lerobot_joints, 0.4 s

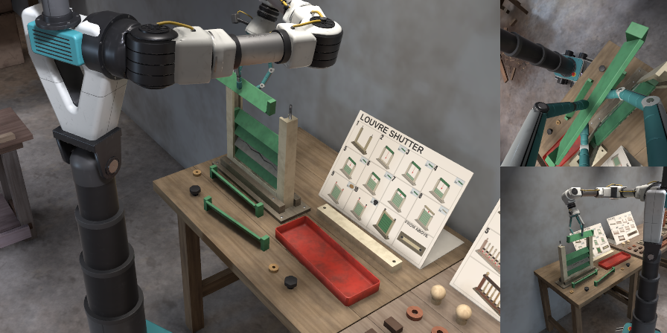R joints 82 37 -80 95 111 -100 77, 500 -109 387, -41 18 -89, 87 -23 -45, 40, tips 0 4 198, 30 20 199, -32 20 199. Torso joints 514. Base. Camera -870 -965 1206, 71 42 -56, 52 -86 0
{"j1.pos": 82.1, "j2.pos": 36.9, "j3.pos": -79.6, "j4.pos": 95.1, "j5.pos": 110.5, "j6.pos": -99.8, "j7.pos": 76.8, "grip.pos": 23, "thumb_x.pos": 0.0, "thumb_y.pos": 4.0, "thumb_z.pos": 198.0, "index_x.pos": 30.3, "index_y.pos": 20.1, "index_z.pos": 199.2, "middle_x.pos": -32.3, "middle_y.pos": 20.4, "middle_z.pos": 199.0, "t1.pos": 514.3, "forward.pos": 0.0, "left.pos": 0.0, "turn_left.pos": 0.0}

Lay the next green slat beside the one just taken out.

{"j1.pos": 76.3, "j2.pos": 41.6, "j3.pos": -81.1, "j4.pos": 123.1, "j5.pos": 91.5, "j6.pos": -92.2, "j7.pos": 48.4, "grip.pos": 23, "thumb_x.pos": 0.0, "thumb_y.pos": 9.2, "thumb_z.pos": 195.8, "index_x.pos": 31.4, "index_y.pos": 15.0, "index_z.pos": 198.4, "middle_x.pos": -32.1, "middle_y.pos": 16.6, "middle_z.pos": 199.0, "t1.pos": 514.3, "forward.pos": 0.1, "left.pos": 0.0, "turn_left.pos": 0.0}
